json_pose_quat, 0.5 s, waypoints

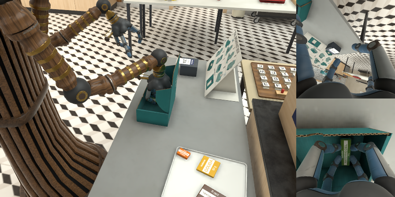R 585 88 26, 3 11 -99, 87 48 8, 42, tips 0 -32 178, 31 2 178, 2 30 178, -31 -2 178. L 447 421 212, 55 5 -83, -83 13 -54, 61, tips 0 41 179, 146 0 157, 0 -40 179, -146 0 158. Base. Camera 485 -975 841, 3 80 -60, 100 -4 0
{"right": {"position": [0.585, 0.088, 0.026], "rotation": [0.014, -0.507, -0.860, -0.057], "gripper": 0.042, "thumb": [0.000, -0.032, 0.178], "index": [0.031, 0.002, 0.178], "middle": [0.002, 0.030, 0.178], "ring": [-0.031, -0.002, 0.178]}, "left": {"position": [0.447, 0.421, 0.212], "rotation": [0.234, -0.635, 0.715, -0.173], "gripper": 0.061, "thumb": [0.000, 0.041, 0.179], "index": [0.146, 0.000, 0.157], "middle": [0.000, -0.040, 0.179], "ring": [-0.146, 0.000, 0.158]}, "base": [0.000, 0.000, 0.000]}

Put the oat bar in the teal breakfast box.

{"right": {"position": [0.584, 0.088, 0.026], "gripper": 0.048, "thumb": [0.000, -0.036, 0.178], "index": [0.034, 0.002, 0.178], "middle": [0.002, 0.033, 0.178], "ring": [-0.034, -0.002, 0.178]}, "left": {"index": [0.147, 0.000, 0.157], "middle": [0.000, -0.041, 0.179]}}
